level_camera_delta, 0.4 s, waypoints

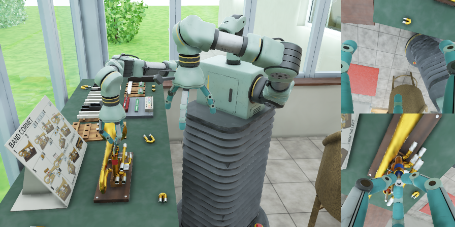R -208 556 946, 0 100 0, 100 0 6, 11, tips 0 -11 146, 12 8 146, -12 7 146. L 52 374 799, 0 100 0, -73 0 69, 142, tips 0 82 147, 71 -41 147, -71 -41 147. Base. Camera 735, 0 43 90, 100 0 0

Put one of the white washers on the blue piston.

R500520500500500500489t500502500i497498499m504497498 L500500500 B500500500
